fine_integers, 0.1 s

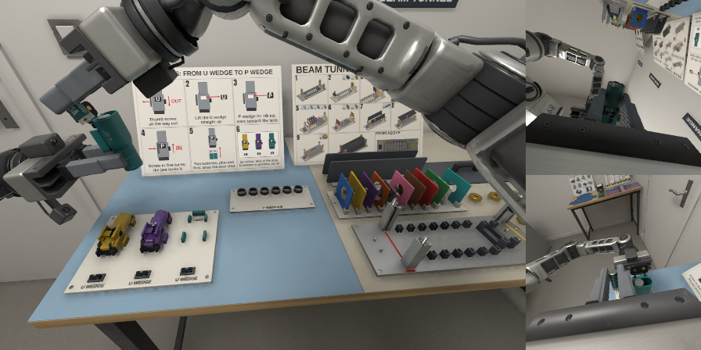R 394 177 320, 0 87 -49, 100 0 -1, 15. L 441 174 218, -1 -99 13, 100 -1 0, 28. Base. Camera 127 -9 396, 80 -9 -59, -11 -99 0
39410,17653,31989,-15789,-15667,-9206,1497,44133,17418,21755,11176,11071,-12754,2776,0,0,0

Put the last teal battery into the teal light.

40426,17749,31898,-15852,-15721,-9141,9,44128,17412,21775,11172,11066,-12756,24,-4,0,-1
